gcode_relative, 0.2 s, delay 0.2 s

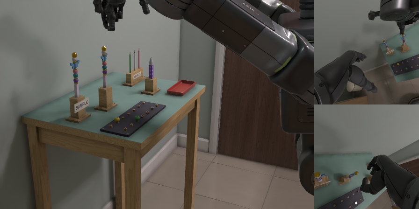R 646 -194 268, 0 0 -100, 58 -81 0, 17, tips 17 24 106, 17 69 108, 7 43 74, -10 40 66, -21 39 59. L 501 54 377, 0 0 -100, -100 0 0, 96, tips 15 12 123, 21 -106 124, 4 -106 125, -13 -107 122, -28 -104 102. Camera 155 1012 507, 24 -90 -36, -96 -26 1

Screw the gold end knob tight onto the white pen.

T1 G91 G1 X-18.5 Y3.6 Z2.5 A-0.1 B-0.2 C8.0 S16.8
